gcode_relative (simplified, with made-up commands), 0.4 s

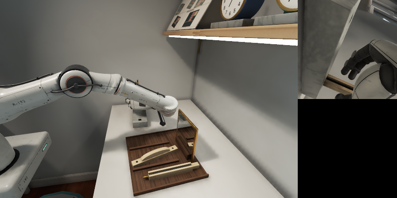R 659 363 890, 9 97 -23, -99 10 4, 47, tips 21 32 177, 34 101 178, 9 101 178, -14 57 94, -31 56 84. Base. Camera 539 -476 1291, 20 88 -42, 97 -23 -2

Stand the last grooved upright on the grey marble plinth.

G91 G1 X-0.5 Y-0.1 Z41.7 A0.0 B0.0 C0.0 S47.2
